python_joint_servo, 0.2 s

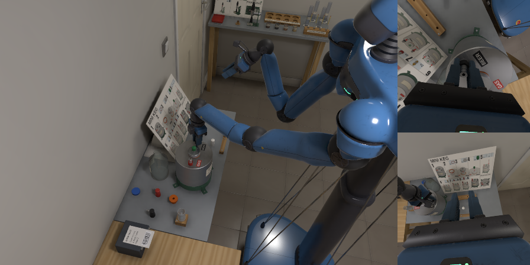R joints 30 16 137 24 -111 165, 509 -364 461, 71 4 -71, 5 -100 -1, 24. L joints -34 50 37 0 -87 76, 589 -133 211, 0 0 -100, -67 75 0, 20. Torso joints 831. Base. Camera 375 863 1355, 14 -67 -73, -97 -23 2
right.servo_j([0.524, 0.271, 2.387, 0.426, -1.930, 2.878])
right.gripper.move(0.024)
left.servo_j([-0.602, 0.865, 0.654, -0.001, -1.514, 1.331])
left.gripper.move(0.020)
torso.move(0.831)
base.move(0.000, 0.000, 0.000)

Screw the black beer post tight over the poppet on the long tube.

right.servo_j([0.525, 0.271, 2.388, 0.426, -1.931, 2.878])
left.servo_j([-0.602, 0.861, 0.662, 0.001, -1.518, 0.895])
left.gripper.move(0.011)
